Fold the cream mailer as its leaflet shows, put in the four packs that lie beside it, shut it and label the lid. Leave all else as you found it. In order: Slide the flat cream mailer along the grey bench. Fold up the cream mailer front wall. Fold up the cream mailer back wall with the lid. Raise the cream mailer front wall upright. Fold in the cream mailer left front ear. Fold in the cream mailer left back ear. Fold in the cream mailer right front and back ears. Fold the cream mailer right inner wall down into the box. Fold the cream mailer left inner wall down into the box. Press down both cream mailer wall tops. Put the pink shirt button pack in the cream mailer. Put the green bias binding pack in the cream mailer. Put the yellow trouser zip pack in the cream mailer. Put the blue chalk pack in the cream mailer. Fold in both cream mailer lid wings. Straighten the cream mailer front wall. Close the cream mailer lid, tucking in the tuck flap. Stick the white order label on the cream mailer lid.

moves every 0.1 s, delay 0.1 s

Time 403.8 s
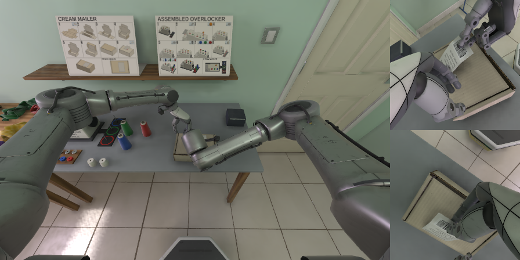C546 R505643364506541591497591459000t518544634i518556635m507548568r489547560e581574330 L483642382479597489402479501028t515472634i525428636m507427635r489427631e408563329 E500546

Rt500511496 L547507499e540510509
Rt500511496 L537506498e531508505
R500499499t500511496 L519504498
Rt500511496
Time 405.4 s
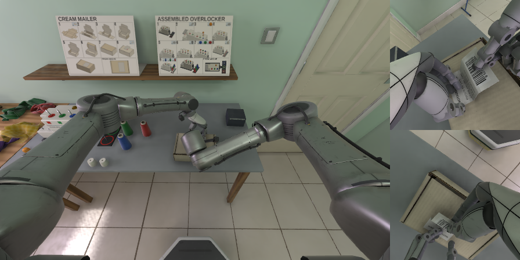C546 R505645364506541591497591459000t518546634i518555635m507548568r489546560e581575331 L502651382480597490402480501025t515472634i524430635m507430634r489427631e427570333 E500546

Rt501510496i502489496 Li501496501m500497502
Rt500499500i500501500 Li501495501m500496502
hold
Ri500501500 Li501495501m500495503
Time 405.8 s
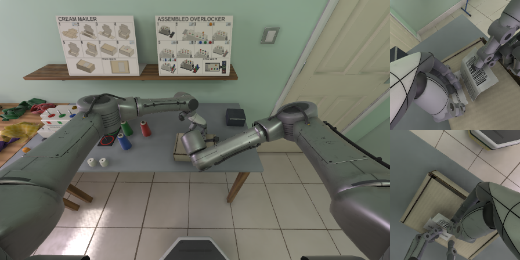C546 R505644364506541591497591459000t517544634i518557635m507548568r489546560e581575331 L502651382480598490402480501026t515472634i525430635m507430634r489427631e427570333 E500546

Rt500499500 Li501495501
Rt500498500i500503500 Li501494501m500494503
Rt499493500i499507499m500499503r500499503
Rt498490500i498513499m500498505r500498506 Lm500493503
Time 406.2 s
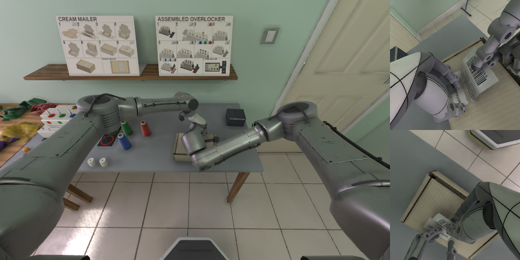C546 R505644364506541591497591459000t517542634i518558635m507548568r489546560e581575331 L502651382480598490402480501026t515472634i525428635m507430634r489427631e427570333 E500546

Rt498490500i497515499m500499508r500498508 Li500495501
Ri498514499r500499506 Lm500493504
Ri498509500m500501504r500499505 Lm500492504
Rm500500502r500500503
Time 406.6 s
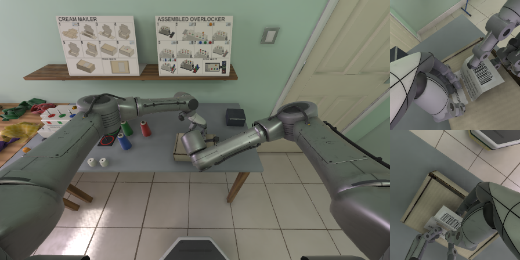C546 R505644364506541591497591459014t515531634i516576634m507547577r489544569e581575331 L502651382480598490402480501027t515472634i525427635m506430634r489427631e427570333 E500546

Ri499501501m500500502
Ri499499501m500500502 Li500496501m500491504
Ri499498501m500500502 Lm499490504
R499499498i500496501m500500502
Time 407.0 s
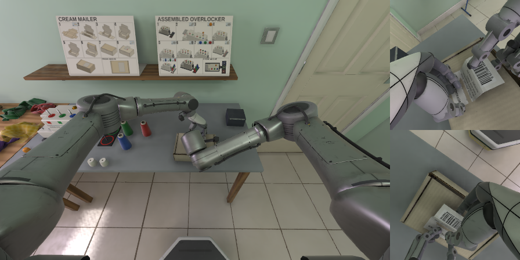C546 R505644365506541591497591459015t515531634i515577635m507547579r489544571e581575331 L502651383480598490402480501028t515472634i525426635m506429635r489427631e427570333 E500546

R499499491i500496500 Li500497501
R499499482i500496500 Lm500489504
R502497473i500496500
R507494467i500497500 Li501498501
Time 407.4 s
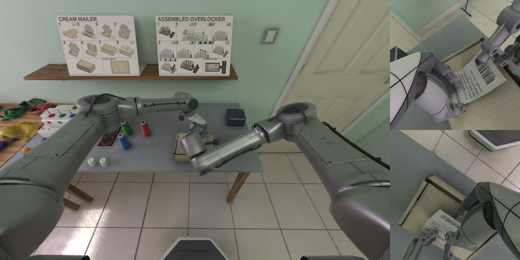C546 R505644360506541591497591459013t515531634i516573635m507547580r489544571e581576331 L502651382480598490402480501028t515472634i525426636m506429635r489427631e427570333 E500546

R521489466 Lm500489504
R536484469 Li501499500
R549481476 Lm500489504
R556481482
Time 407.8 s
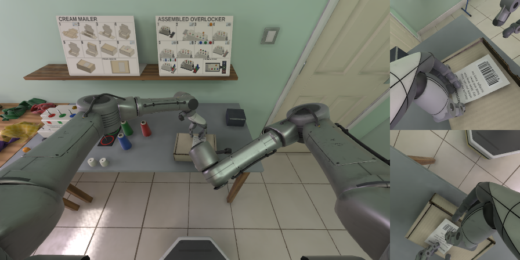C546 R515639346505541591497591459012t515531634i516571636m507547580r489544571e588575329 L502651383480598490402480501028t515472634i525426636m506428635r489427631e427570333 E500546

R555485489 Li499500500m500488504
R548489493500501499500
R529494496 Li500501500
R511497499 L498505499i500501500m501487504
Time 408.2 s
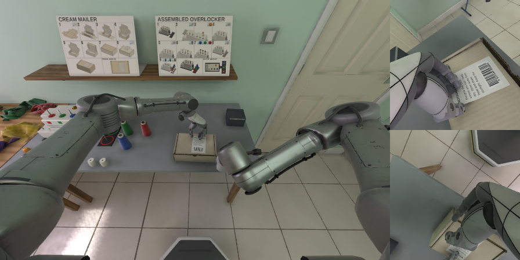C546 R536633342506541591497591459012t515531634i516571636m507547580r489544571e612567319 L501651383480598491402480501028t515472634i525426636m506429635r489427631e426570333 E500546

R501500500
Lm501486504
hold
L499505497
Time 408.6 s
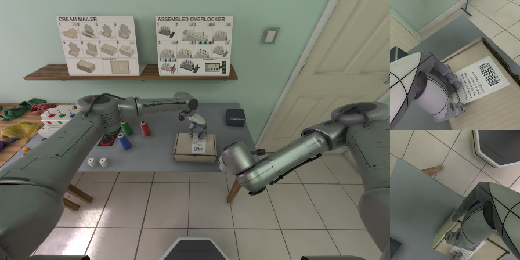C546 R537633342506541591497591459012t515531634i516571636m507547580r489544571e612567319 L502651383480598491402480501028t515472634i525427636m507429635r489427631e427570333 E500546

L505505494i500501499m500486504
L511505490m500485504
L516504487
R500499499 L515504487m501484505
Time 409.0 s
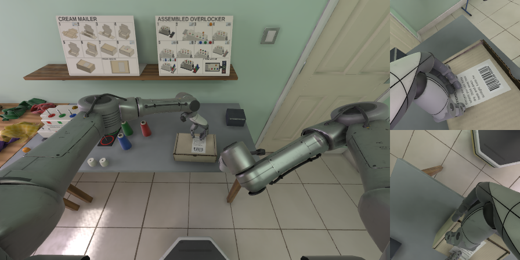C546 R537633342506541591497591459012t515531634i516571636m507547580r489544571e612567318 L505651380480598491402480501027t515472634i525428635m506429634r489427631e428570333 E500546

L509504491m501483505
L503504494
hold
L500504497m501483505
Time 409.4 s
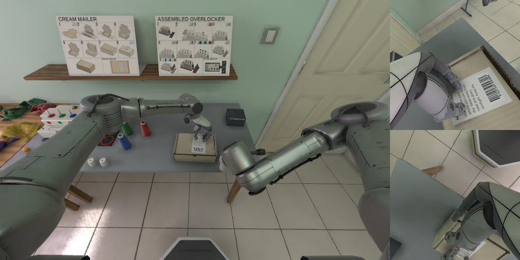C546 R537633342506541591497591459012t515531634i516571636m507547580r489544571e612567319 L508651379480598491402480501027t515472634i525428635m506429634r489427631e429570333 E500546

L498504497m501483506
L488504498e495500499
L476504498m501483505e486499498
L469506498e481501496
L467509496m501494503e480503495
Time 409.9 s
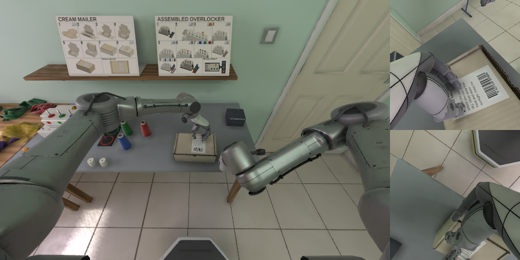C546 R537633342506541591497591459012t515531634i516571636m507547580r489544571e612567319 L504650379481598491402481501033t515472634i525428635m507418637r489427631e425569333 E500546

L472511490m500503502
L479511483m500508502
L489511478m500511501
L498510478m500511500
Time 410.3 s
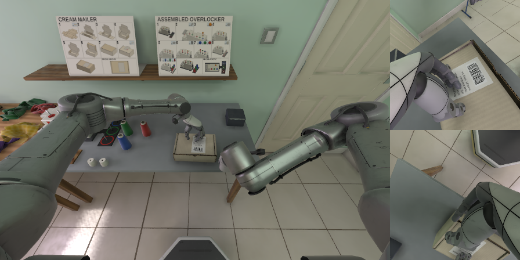C546 R537633342506541591497591459012t515531634i516571636m507547580r489544571e612567319 L496650376483598492402483501035t515472634i525428635m507414638r489427631e415568331 E500546

L510508482m500506500
L519505488m500501501
L525503490
L525502490m500493503
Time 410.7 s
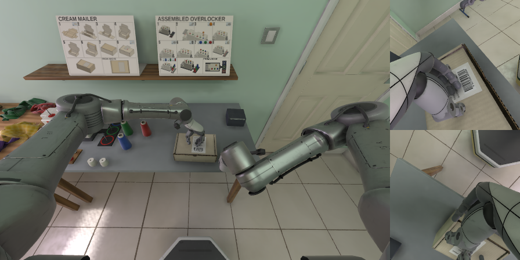C546 R537633342506541591497591459012t515531634i516571636m507547580r489544571e612567318 L499652370481598491402481501025t515472634i525428635m506433634r489428631e416568331 E500546

L517502486i500499501m500491503r500498501e513500503
L507502481m501490503e502498501
L497502479m501489503r500497501
L488502481m501490503
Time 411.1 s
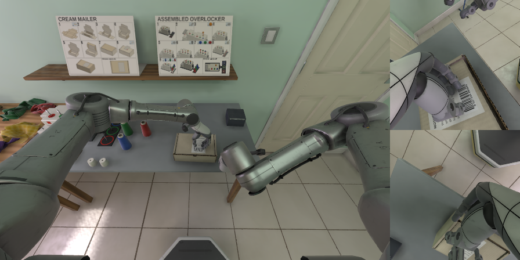C546 R537633342506541591497591459012t515531634i516571636m507547580r489544571e612567318 L506652364480597491402480501026t515471634i525428635m506431635r489427631e419567332 E500546

L479502489m501491503
L473503494r500501500
L469504499m500495502
L469504501m500497502
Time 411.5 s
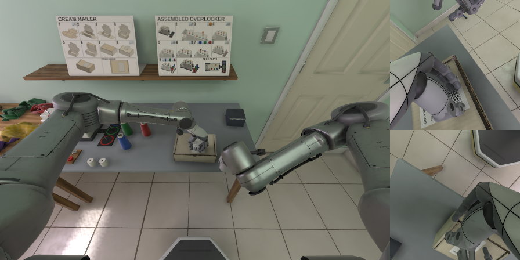C546 R537633342506541591497591459012t515531634i516571636m507547580r489544571e612567319 L500651360480598491402480501029t515471634i525428636m507424636r489426632e412567330 E500546

L478505500m499499502
L489505499m499500501
Lm499501501
Lm500502501
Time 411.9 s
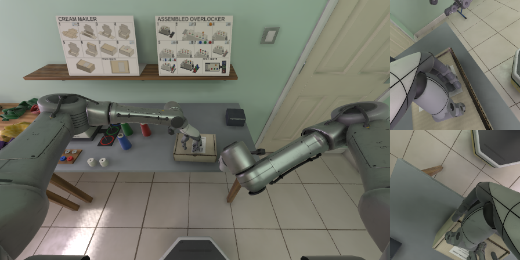C546 R537633342506541591497591459012t515531634i516571636m507547580r489544571e612567319 L493651361481598491402481501030t515471634i525428636m507423636r489427632e406566328 E500546

L495501499m500502501
L486481498500499500500m500502501e488485497
L475460496501498498500m500501501e470472490
L457454495503496495500m500502499e451472478
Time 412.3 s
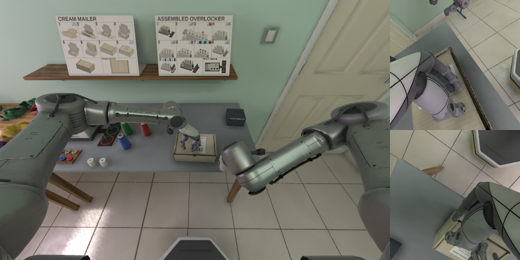C546 R537633342506541591497591459012t515531634i516571636m507547580r489544571e612567318 L491649360481598490402481501029t515471634i525428636m507425637r489427632e404564327 E500546

L442463492504494492500e440479466
L436472492505494491500e437482457
L437478493505494491500m500500499
L445482494503495493500
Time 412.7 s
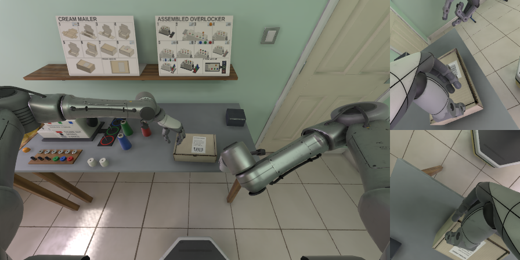C546 R537632342506541591497591459012t515531634i516571636m507547580r489544571e613567319 L467632358493600497401493492028t515471634i525428636m507427636r489427632e375552309 E500546

L456485495502496494500
L475492496501498497500
L491497498
L500499500500500500500
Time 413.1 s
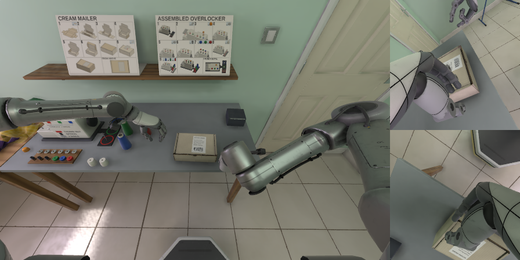C546 R537632342506541591497591459012t515531634i516571636m507547580r489544571e613566319 L453627357500600500401500487028t515472634i525428636m507427635r489427632e367550299 E500546

L501499500
hold
R502500501t499498500i500502500 L499498497t500502500i500498500m500498500r500498500
R514502516t499494500i500506500 L493495493t499505500i500494500m500495500r500494500
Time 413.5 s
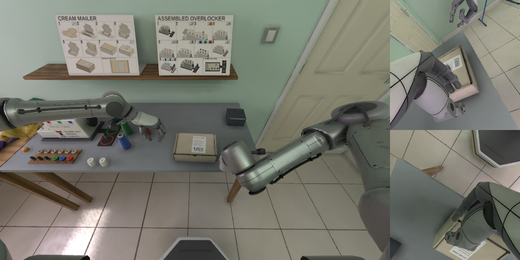C546 R537632342506541591497591459012t515531634i516571636m507547580r489544571e613566318 L452627357501600500401501487028t515472634i525428636m507427635r489427632e366550299 E500546

R528503530t498491500i500509500 L488492489t499508500i500491500m500491500r500491500
R539499529t498489500i500511500 L485490486t498510500i500490500m500490500r500490500
R545494517t498489500i500511500 L484489485t498511500i500489500m500489500r500489500
R547487499t498489500i500511500 L484489485t498511500i500489500m500489500r500489500e491489485
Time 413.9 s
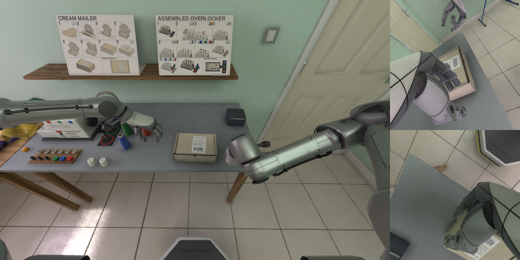C546 R549633352507541591497591459027t514521634i516581636m507547580r489544571e625559309 L447624353501600501401501487047t513481634i525417636m507417635r489417632e362546292 E500546

R545483487t498489500i500511500e534471463 L485490487t498511500i500489500m500489500r500489500e492489486
R528487487t498489500i500511500e521477477 L491493491t498511500i500489500m500489500r500489500
R510494495t498489500i500511500 Lt498511500i500489500m500489500r500489499
R501500500t498489500i500511500 Lt498511500i500489500m500489500r500489499
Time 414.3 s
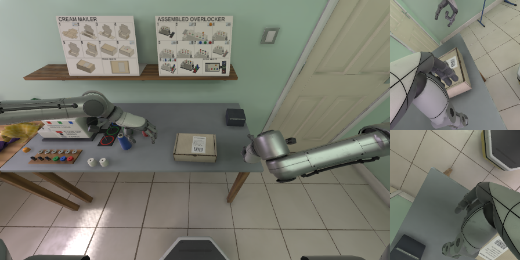C546 R563628350506541591497591459046t512509634i516594636m507547580r489544571e635552300 L442621349501600501401501487072t511493634i525405636m507405635r489404632e359544288 E500546

Rt498489500i500511500 Lt498511500i500490500m500489500r500489500
Rt498490499i500510499 Lt498510499i500493500m500489500r500490500
Rt499492499i500507499 Li500494499
L501498497
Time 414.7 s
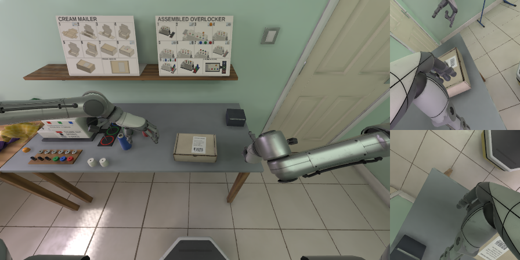C546 R564629349506541591497591459067t509494634i516609635m507547580r489544571e635551299 L442622349500600500401500487100t509507634i525391636m507391635r488390631e359544288 E500546

hold
hold
hold
hold
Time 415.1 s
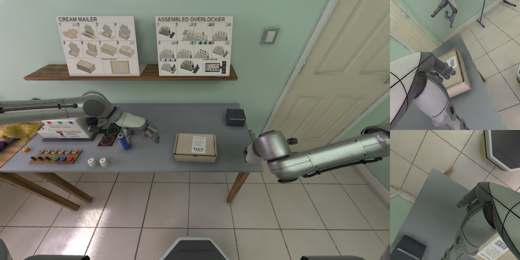C546 R564629349506541591497591459073t509490633i516610635m507547580r489544571e635551299 L442621349500600500401500487104t509510633i525387635m507387635r488387631e359544288 E500546

hold
hold
hold
hold
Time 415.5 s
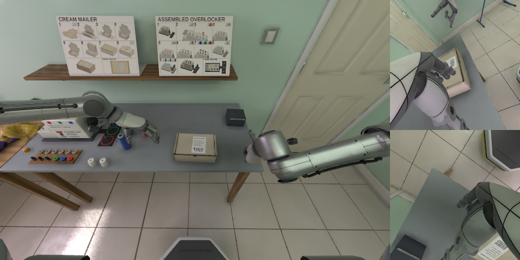C546 R564629349506541591497591459073t509490633i516610635m507547580r489544571e635551299 L442621349500600500401500487104t509510633i525387635m507387635r488387631e359544288 E500546

hold
hold
hold
hold
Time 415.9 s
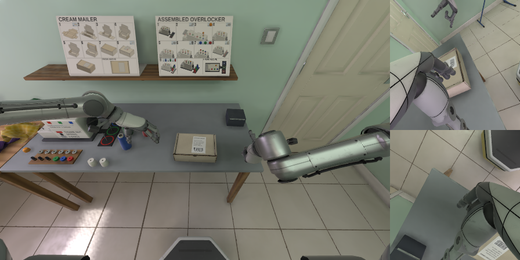C546 R564629349506541591497591459073t509490633i516610635m507547580r489544571e635551299 L442621349500600500401500487104t509510633i525387635m507387635r488387631e359544288 E500546

done
